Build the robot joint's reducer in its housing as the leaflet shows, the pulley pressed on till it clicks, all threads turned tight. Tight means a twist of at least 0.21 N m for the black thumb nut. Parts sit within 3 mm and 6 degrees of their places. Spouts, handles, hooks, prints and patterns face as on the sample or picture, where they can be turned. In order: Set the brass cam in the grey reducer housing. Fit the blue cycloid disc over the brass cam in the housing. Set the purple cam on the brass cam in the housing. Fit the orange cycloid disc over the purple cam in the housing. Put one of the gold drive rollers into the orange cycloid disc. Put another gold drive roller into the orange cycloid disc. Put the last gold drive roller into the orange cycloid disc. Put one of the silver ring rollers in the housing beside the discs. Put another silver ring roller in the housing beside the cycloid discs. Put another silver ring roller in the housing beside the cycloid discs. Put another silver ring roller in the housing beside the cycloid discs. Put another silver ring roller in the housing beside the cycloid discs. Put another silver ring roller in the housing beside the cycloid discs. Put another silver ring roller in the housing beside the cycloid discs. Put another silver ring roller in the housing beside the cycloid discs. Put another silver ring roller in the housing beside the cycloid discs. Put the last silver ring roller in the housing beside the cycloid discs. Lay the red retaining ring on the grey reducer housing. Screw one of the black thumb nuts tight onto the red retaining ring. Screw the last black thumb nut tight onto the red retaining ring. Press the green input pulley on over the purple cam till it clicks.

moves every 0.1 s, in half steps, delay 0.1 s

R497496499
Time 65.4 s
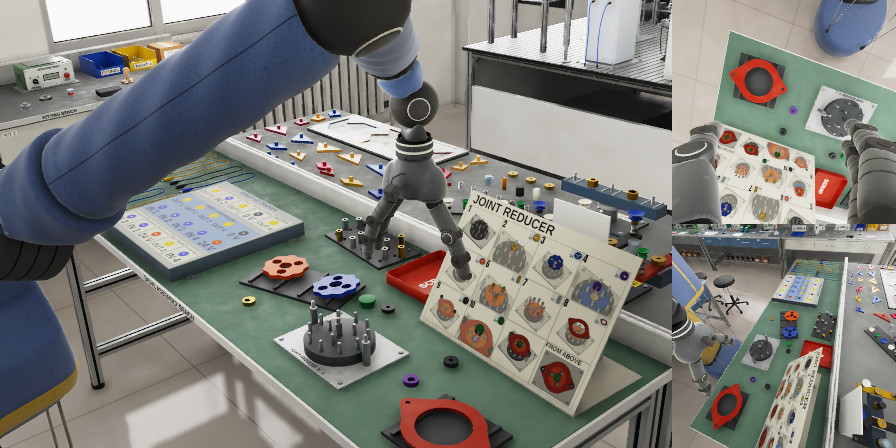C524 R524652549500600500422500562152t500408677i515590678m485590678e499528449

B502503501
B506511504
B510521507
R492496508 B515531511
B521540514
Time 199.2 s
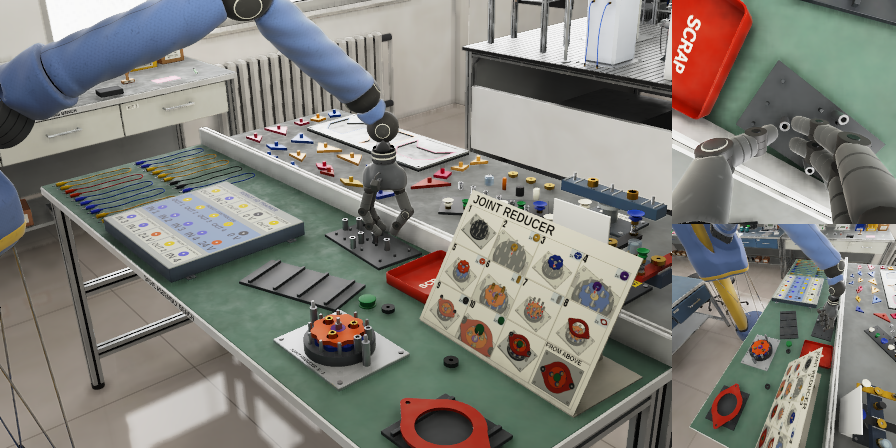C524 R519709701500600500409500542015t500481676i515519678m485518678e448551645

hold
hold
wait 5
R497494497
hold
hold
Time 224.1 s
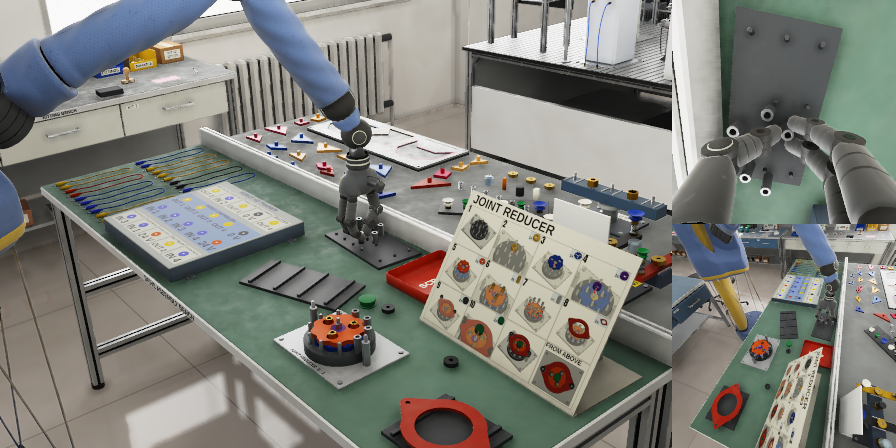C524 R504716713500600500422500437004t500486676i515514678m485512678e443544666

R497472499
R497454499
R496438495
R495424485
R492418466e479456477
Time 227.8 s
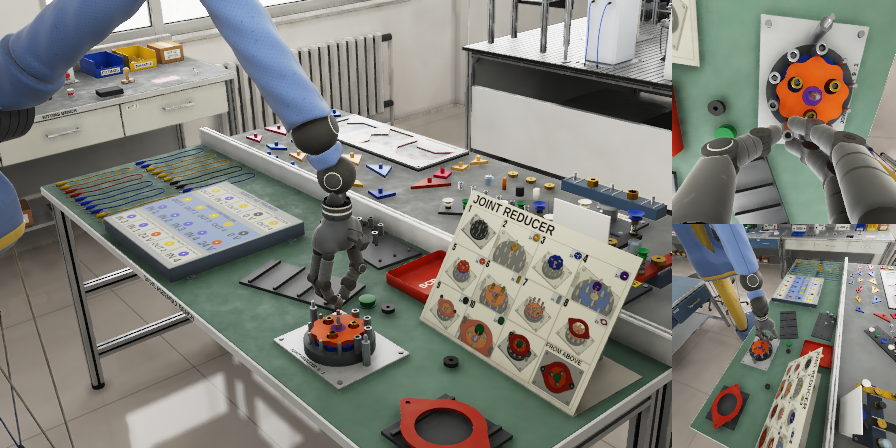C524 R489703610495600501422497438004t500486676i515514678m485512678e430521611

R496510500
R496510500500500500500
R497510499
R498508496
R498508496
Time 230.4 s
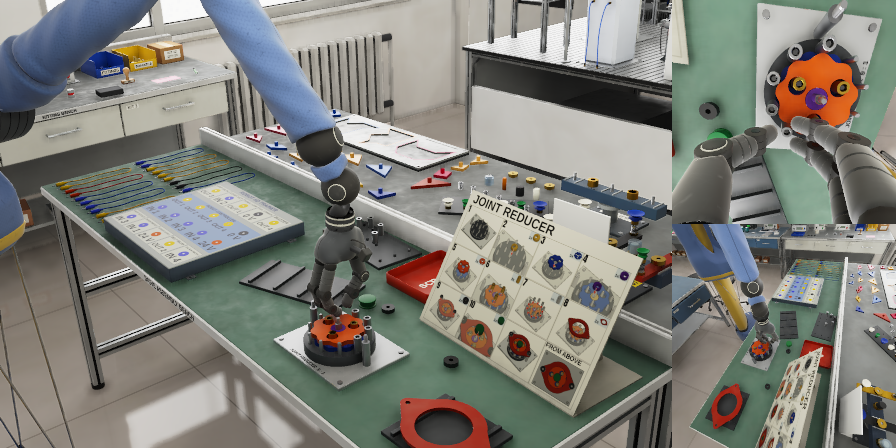C524 R489706610494600502422496438016t500480676i515518677m485518678e431522611

R500440520500498500500
R509452551500496500500
R518472580499496498500
R520490596499496498500e517512538
R521496602499496498500e520518541
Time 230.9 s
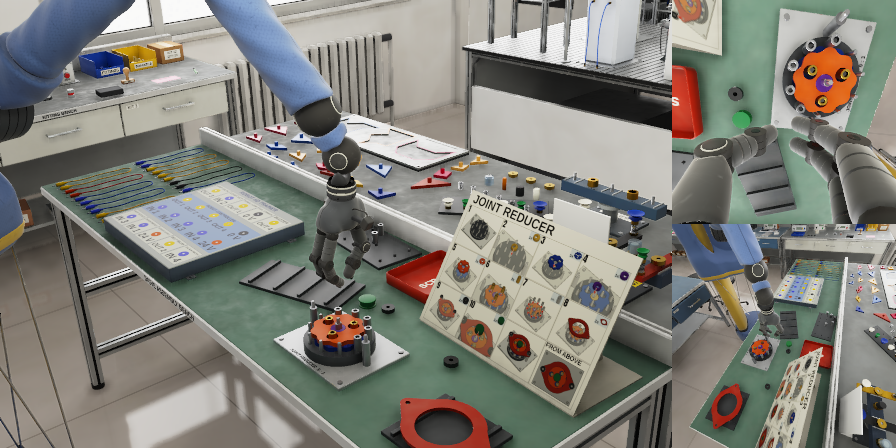C524 R492695623495600502423497436016t500480676i515518677m485519678e428517618

R518496601499496498500e521522539
R518496599501496497500e521522539
R519496603501494497500
R519496599501496497500
R518496601501496497500
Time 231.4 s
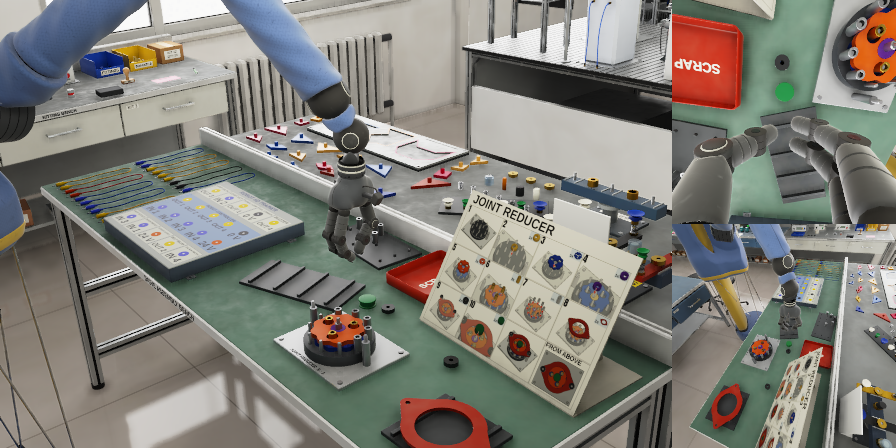C524 R498695651496600500426497433016t500480676i515518677m485519678e432520629

R520496600501496497500
R518498601501494497500e522530554
R519496603501494497500e520530559
R518496601501496497500e519532557
R519496599501496497500e519534557
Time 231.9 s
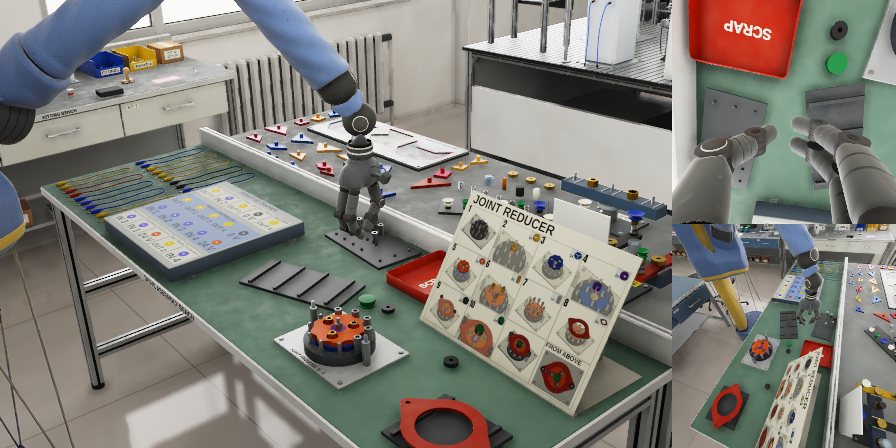C524 R505695679498600500429498429016t500480676i515518677m485519678e435525644

R519496599501496497500e516536561
R518498601501496497500e515538563
R517508593501494497500e515542563
R515518583501494497500e518548560
R511536559e521554548
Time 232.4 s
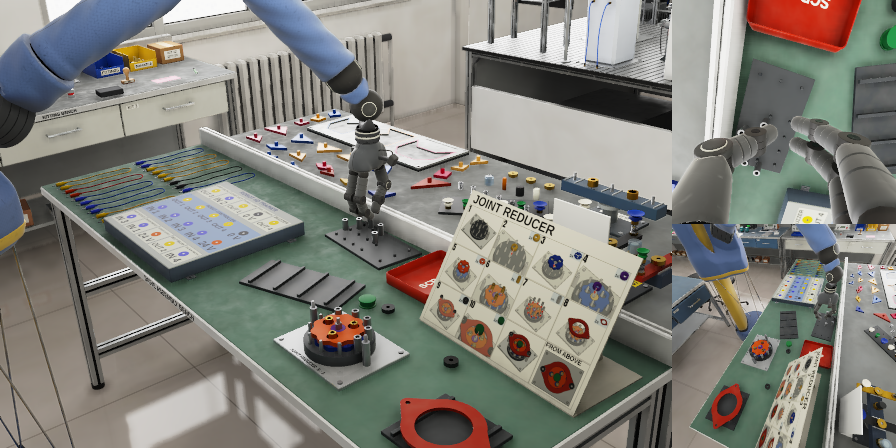C524 R510697706499600499432499426016t500480676i515518677m485519678e438533662

R506548534e523558533
R502546514e521552519
R499536503
R496516500
hold
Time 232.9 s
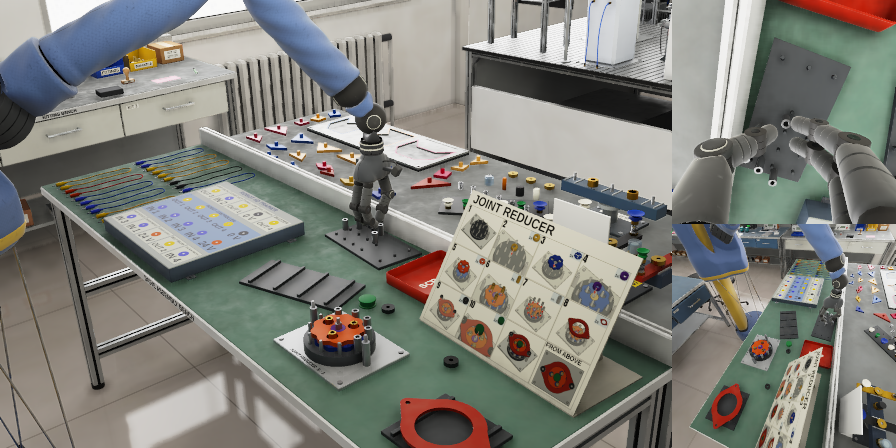C524 R512709713499600499433499426016t500480676i515518677m485519678e441542667

R497496499
hold
hold
hold
hold
hold
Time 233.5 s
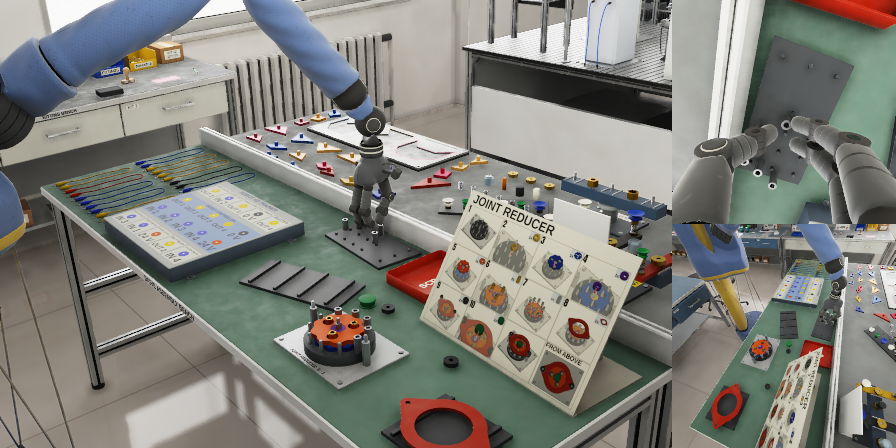C524 R512709713500600500433500426016t500480676i515518677m485519678e441542667

hold
R499508498
R501522497
R499528498
R498526501t500503500i500497500m500496500
R497516499t500504500
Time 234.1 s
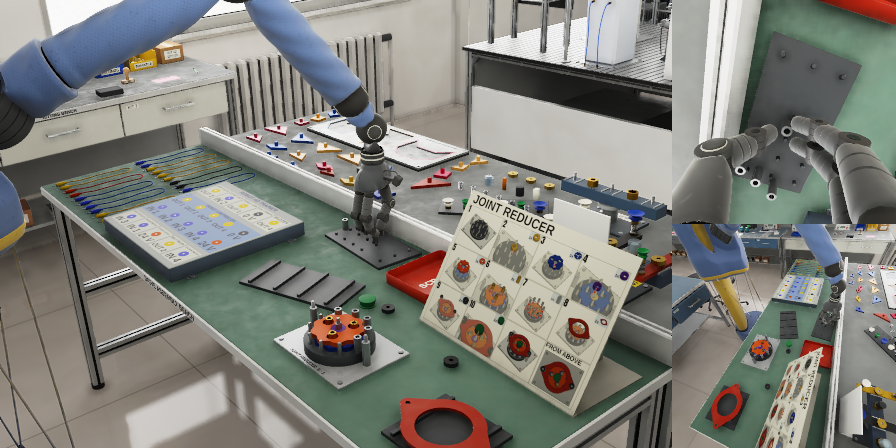C524 R513715713500600500433499426015t500481676i515518677m485518678e443547668

R497504499i500497500m500495500
Rt500504500i500496500
Rt500501500i500500501m500499500
Rt500502500i500499500m500498500
Rt500502499i500499499m500498499
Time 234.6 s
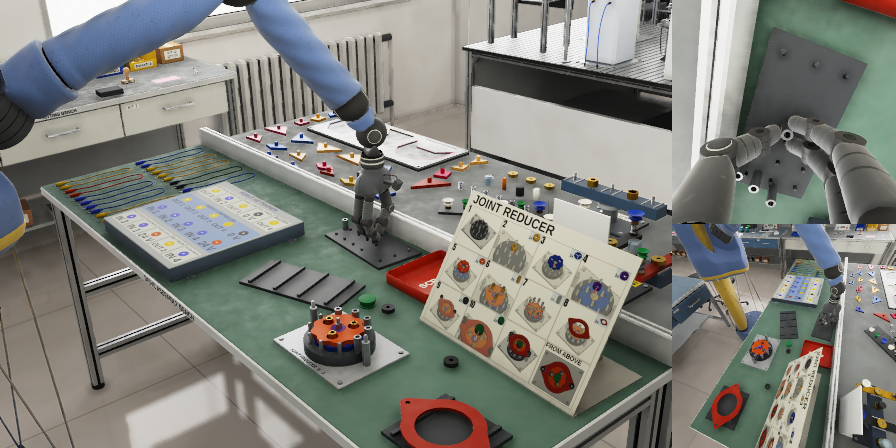C524 R513716713500600500433500426007t500485676i515515678m485513678e444548668

Ri500498499
hold
Rm500499500
hold
hold
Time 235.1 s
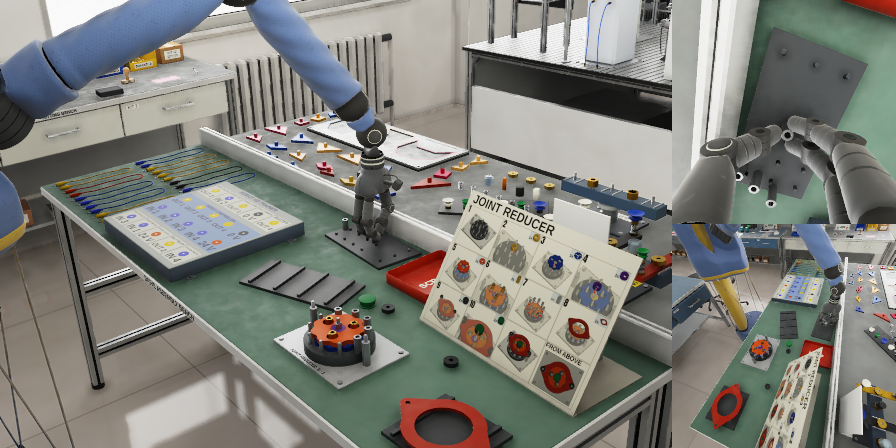C524 R513716713500600500433500426005t500486676i515514677m485512678e444548668

R497484499
R497470499
R497450499
R496434495
R489420481500498500500
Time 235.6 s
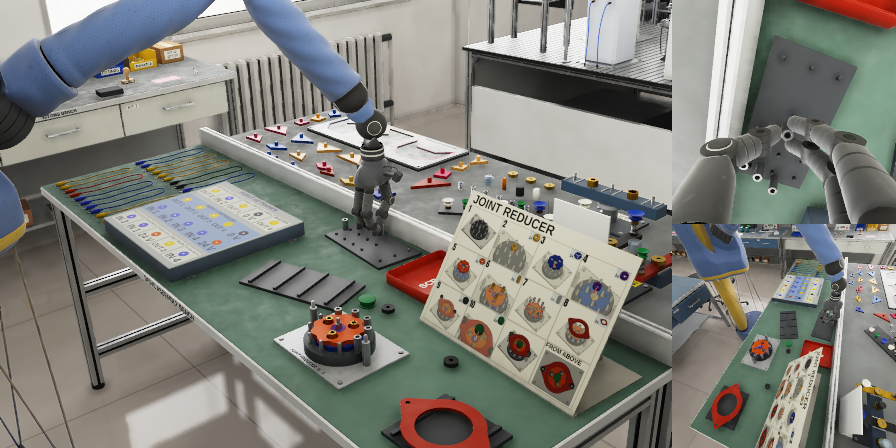C524 R513709713500600500433500426005t500486676i515514677m485512678e442543667

R486418458
R476438432498498501500e483454462
R470466408498496501500e487464455
R467486396498496501500e493476449
R466494393e494482448
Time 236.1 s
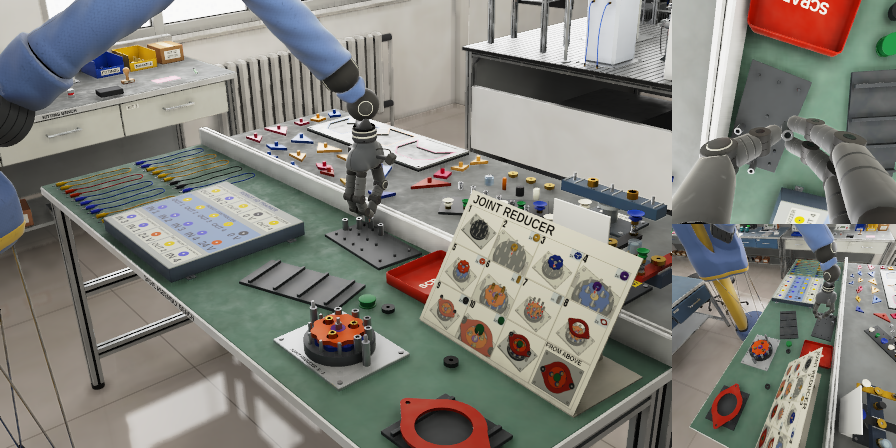C524 R506694693500600500435500424005t500486676i515514677m485512678e435526652

R464496393498498501500
R464496393498496501500
R464496393
R464496393497498503500e493488459
R466496393497496503500e492490466
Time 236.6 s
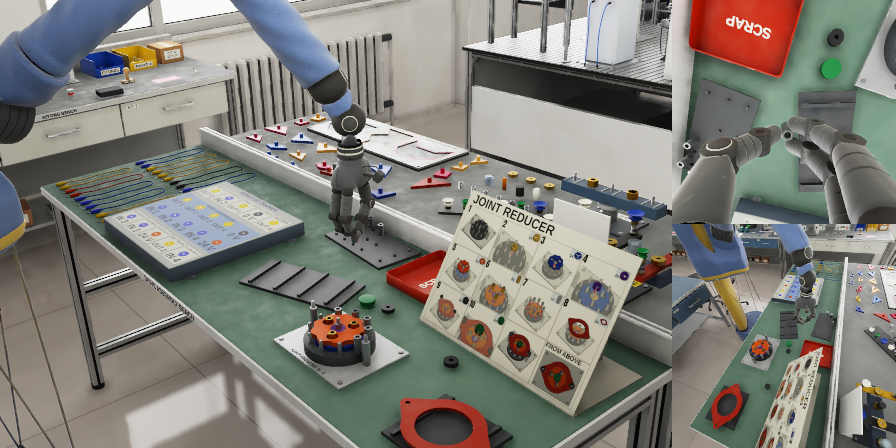C524 R497694664499600499437499422005t500486676i515514677m485512678e431518637

R467498395e492490466
R465496395498498501500m500498499e491492465
R467496395498498501500e492492466
R466496393498496501500
R463496392m500499500
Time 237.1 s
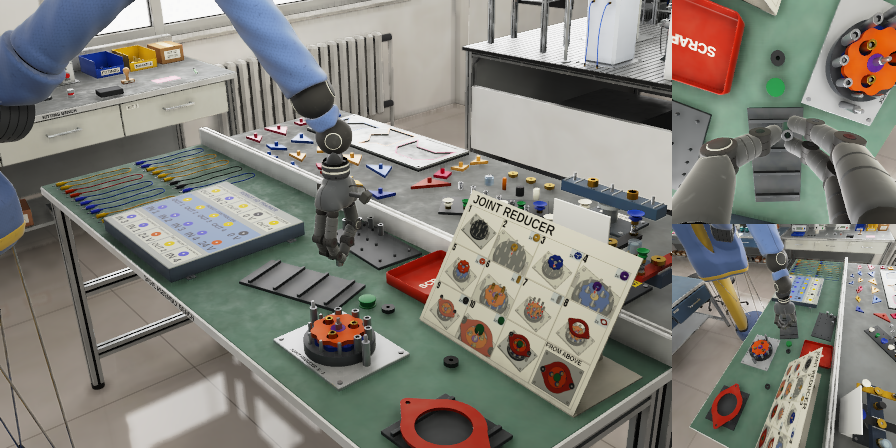C524 R488694635499600499439498420004t500486676i515514677m485512677e426513626

R465498395498498501500
R465502395498498501500
R470512408498498501500e508514479
R475524424498498501500
R484534454
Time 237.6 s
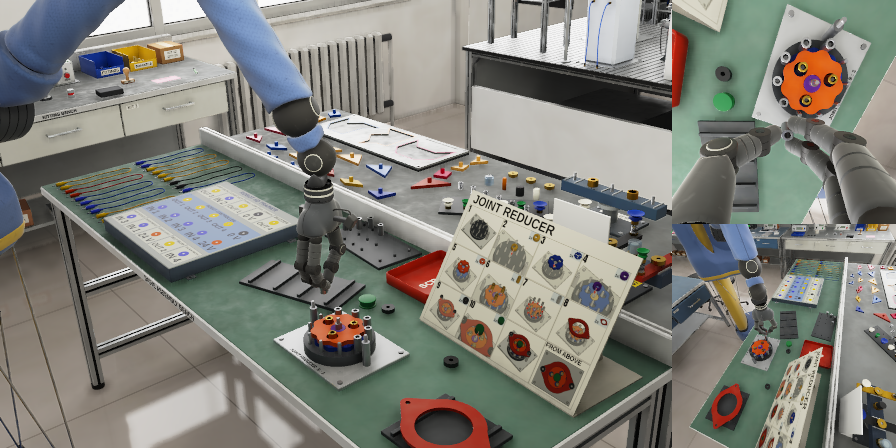C524 R480697610498600498441497419005t500486676i515514677m485512678e424513618

R492536482
R495522493
hold
hold
hold
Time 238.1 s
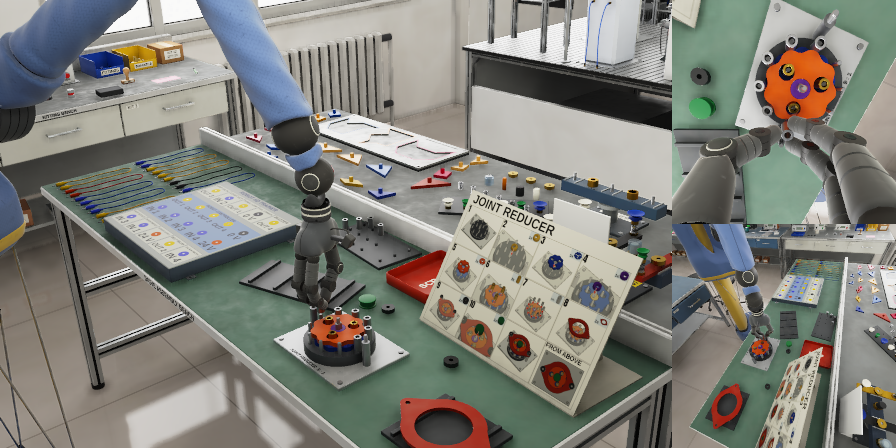C524 R479703607498600497441497419005t500486676i515514677m485512678e427516617

hold
Rt500501500
hold
hold
R500500496504500505500
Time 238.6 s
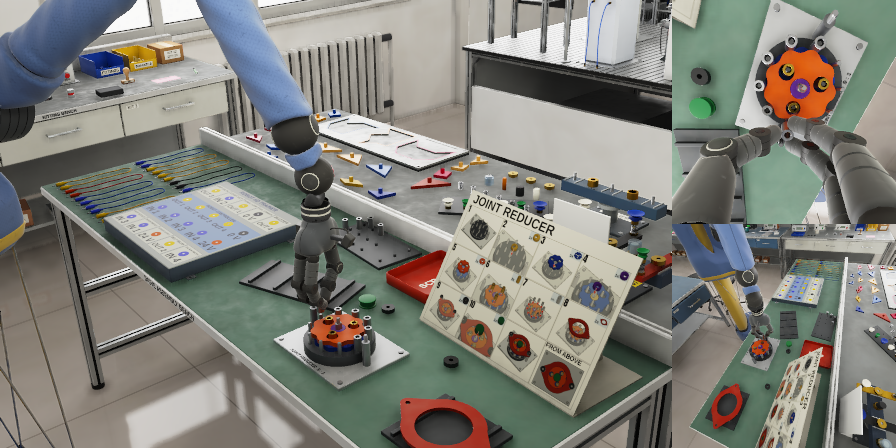C524 R480703607498600497441497419005t500486676i515514677m485512678e427516617

R501504493509500509500
R502508495508500508500
R499510498
R497506499
R497502499m500498499
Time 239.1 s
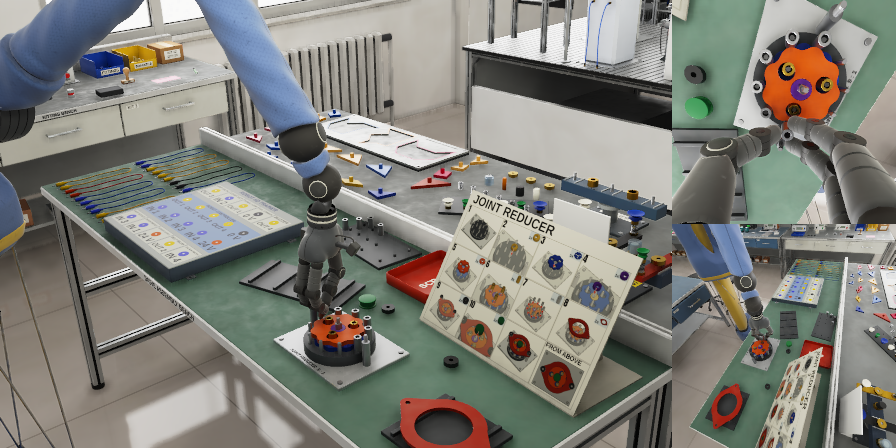C524 R480705607493600502441497419005t500486676i515514677m485512678e429519614

R497502499
R498504496
R498504496
hold
Ri500500501m500499500
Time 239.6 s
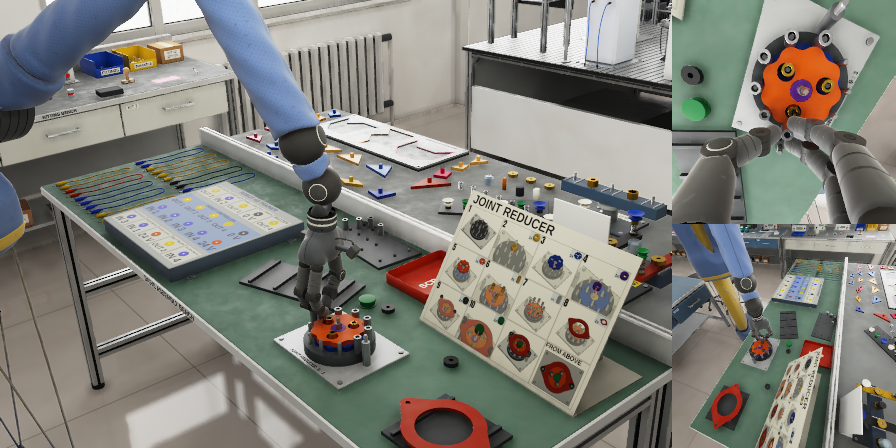C524 R480707606493600502441497419004t500486676i515513677m485512677e430521613

hold
hold
Rt500502499
hold
hold
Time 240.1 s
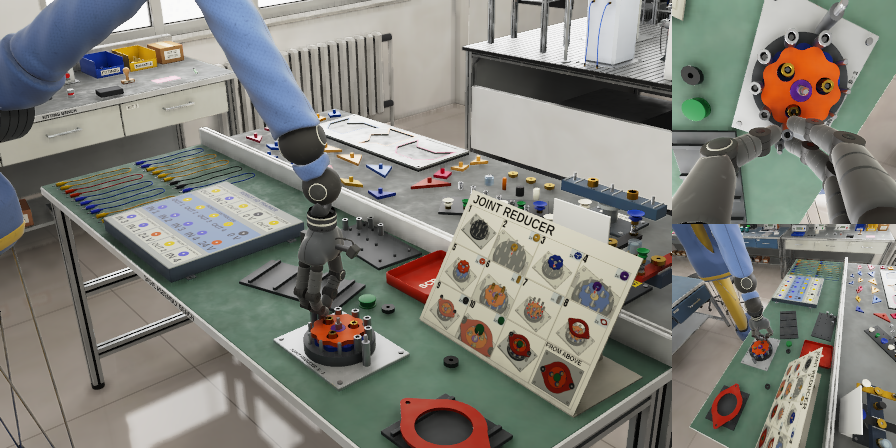C524 R480706606493600501441497419004t500486676i515513677m485512678e430521614

Rt500501500
Rt500499500m500499500
Rt500498500i500502500m500502500
Rt500497500i500503500m500503500
Rt500497500i500504500m500504500
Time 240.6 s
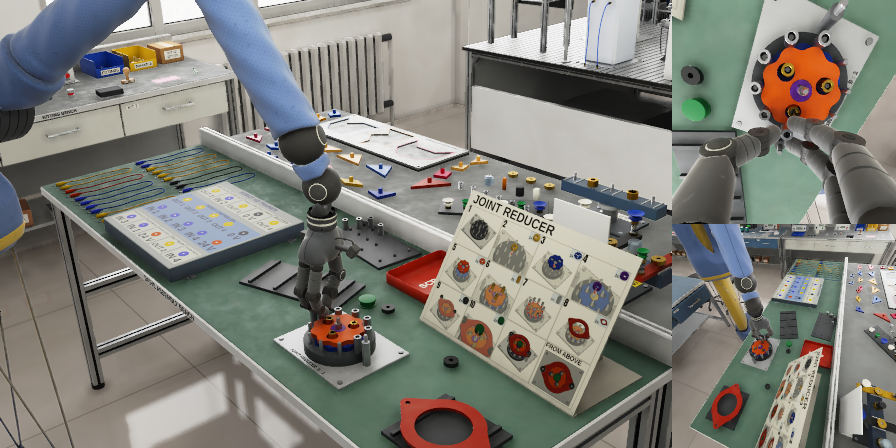C524 R480707606493600501441497419006t500484676i515513677m485513678e430521614

Ri500504501m500503500
Ri500505501
hold
R497498499i500505501
hold
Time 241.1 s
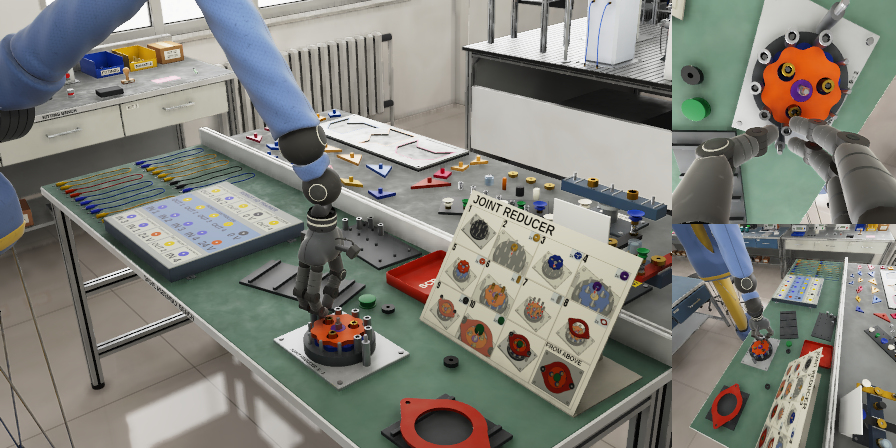C524 R480707606493600502441497419012t500482676i515517677m485516678e430521613

Ri500504502
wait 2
R497478499
R497458503
R500444524t500499500i500499500m500502500
R502446549500498500500
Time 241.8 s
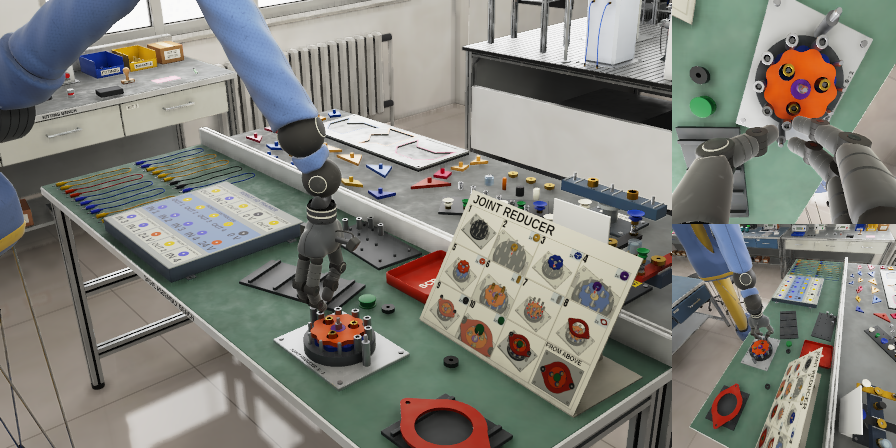C524 R480701607493600502441497419014t500482676i515520678m485516678e428517614

R506464578
R509484599499498498500t500499500
R510494607e515510539
R508496608501498497500e518512540
R508498608e518516536
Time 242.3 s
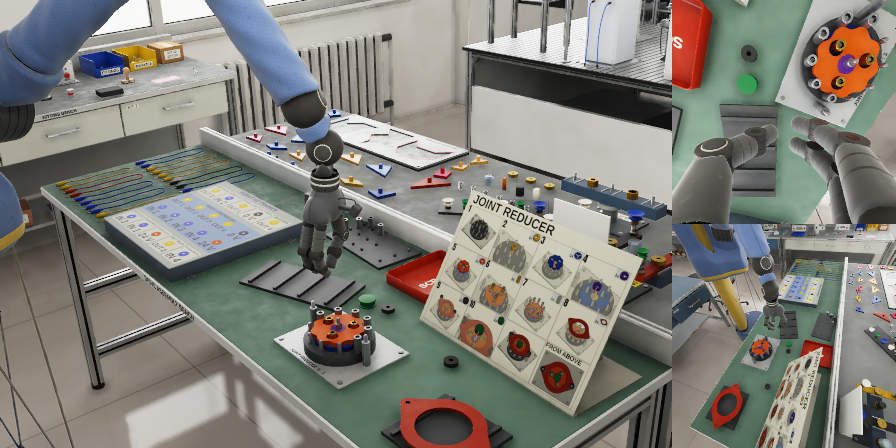C524 R483695635495600501443498418015t500480676i515519678m485518678e426512625

R506496609501498497500e518520536
R506496609e519520538
R506496609e520522541
R508498608501498497500
R509498610
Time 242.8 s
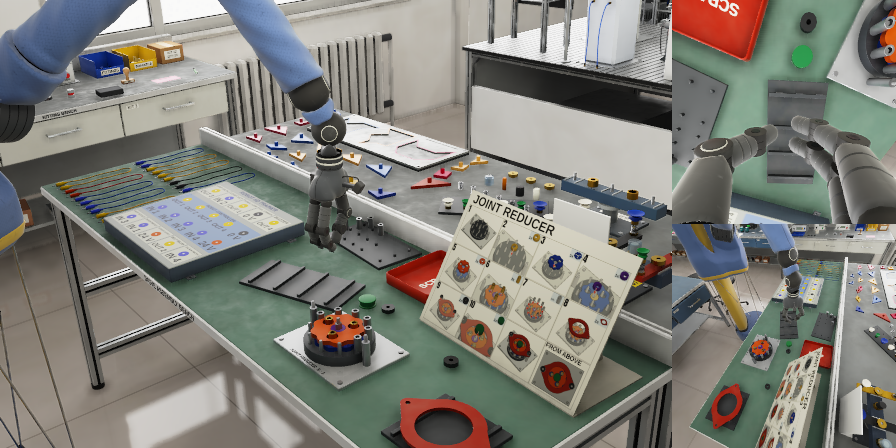C524 R486695665496600500444498417015t500480676i515519678m485518678e428515637

R508496608501498497500
R508496608e518528555
R507496610501498497500e516528561
R507496610e514530562
R508496608501498497500e516534556
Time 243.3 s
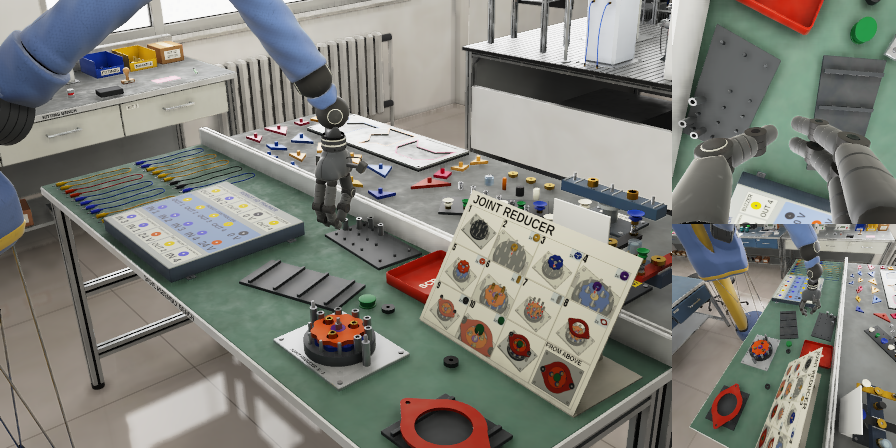C524 R489695692498600500445498416015t500480676i515519678m485518678e431519649

R508496608e524544535
R508496608e523544538
R508498603501498497500
R507506604
R504518594501498497500e525558546
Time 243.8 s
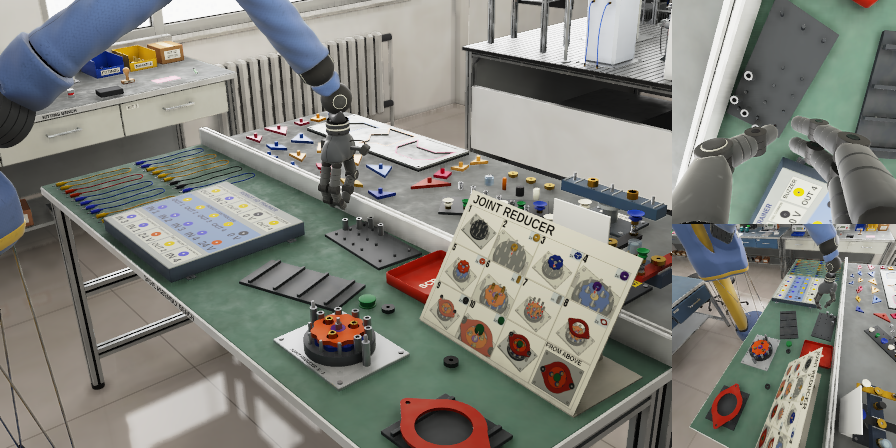C524 R492695722499600499447499416015t500480676i515519678m485518678e434527663

R504534568e532566528
R503548542e526562530
R500550520e519552529
R497538508e514542518
R496518500e510528509
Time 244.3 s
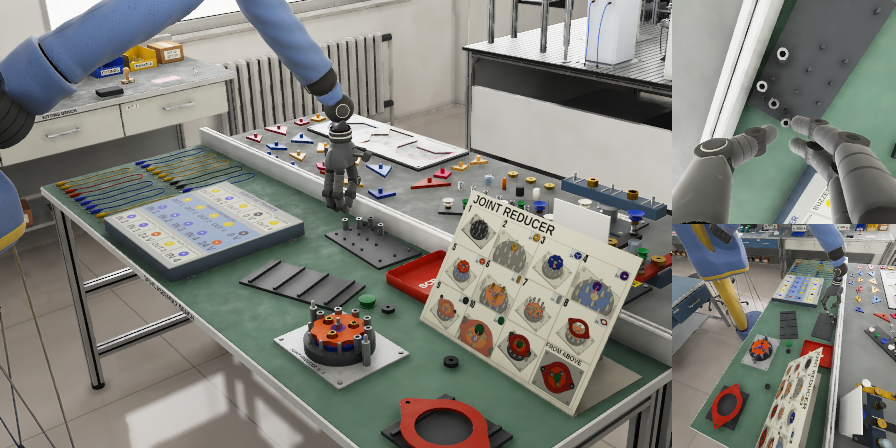C524 R493707736499600499447499415016t500480676i515519678m485518678e438539674

R497502499e506516504
Re506512504
hold
hold
hold
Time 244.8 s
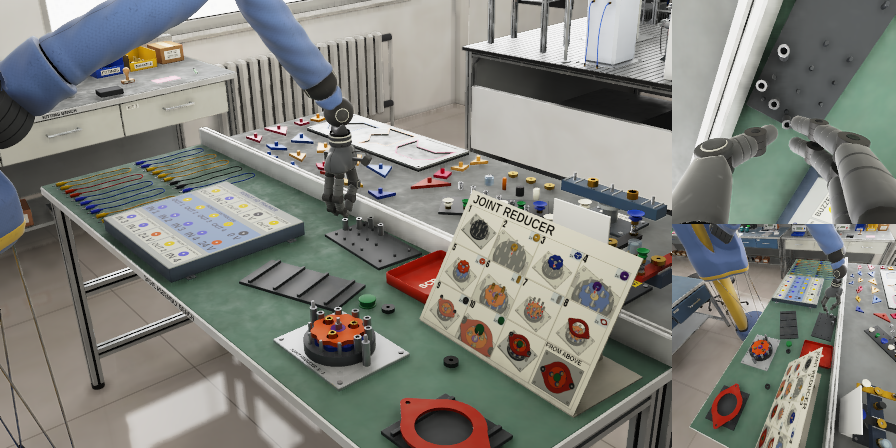C524 R493709736500600500447500415016t500480676i515519678m485518678e439542675

hold
R497496497
hold
R497496499
hold
R497498499
R499508498
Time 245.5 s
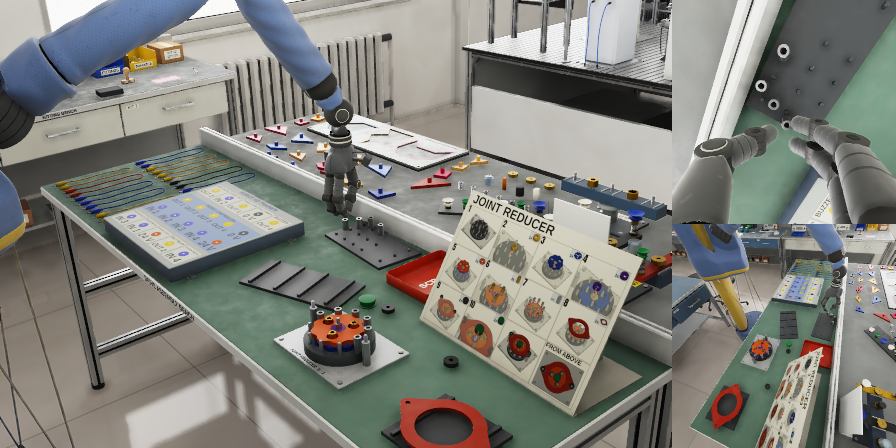C524 R493709736500600500447500415016t500480676i515519678m485518678e439542674

R501520497
R500528496
R498528496t500503500i500496500m500496500
R497516499t500504500i500495500
R497504499i500495500m500496500
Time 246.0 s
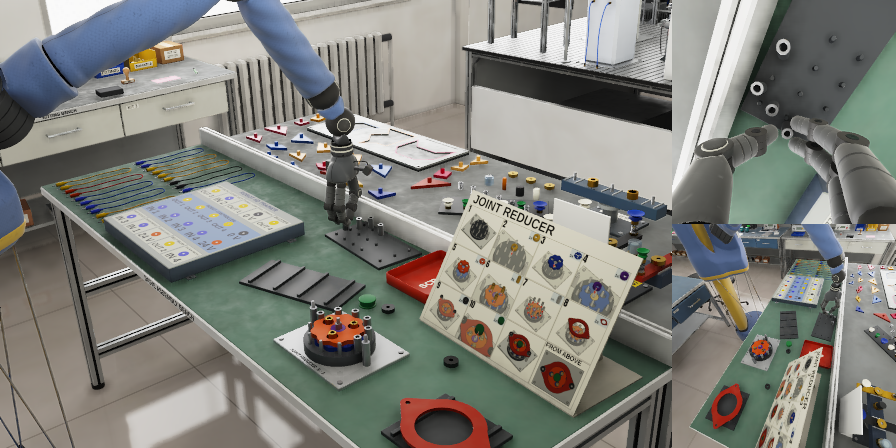C524 R494716736500600500447500415011t500482676i515516678m485515678e441546676

Rt500499500i500499500m500499500
Rt500502499i500498499m500498499
Rt500502500i500499500m500498500
Rt500502500i500498500m500499500
Rm500499500
